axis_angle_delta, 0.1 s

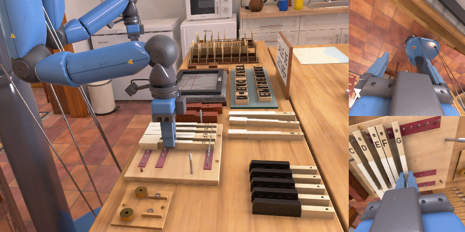R 337 -309 922, 0 0 -100, -35 -94 0, 11. L 300 300 1010, 0 0 -100, 0 -100 0, 94. Base. Camera 267 -950 1294, 12 89 -43, 98 -17 -9

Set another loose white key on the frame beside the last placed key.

right position: 0.0 0.0 0.0; rotation: 0.51 -0.53 0.67 0.4; gripper: 0.7
left position: 0.0 0.0 0.0
base: 0.0 0.0 0.0
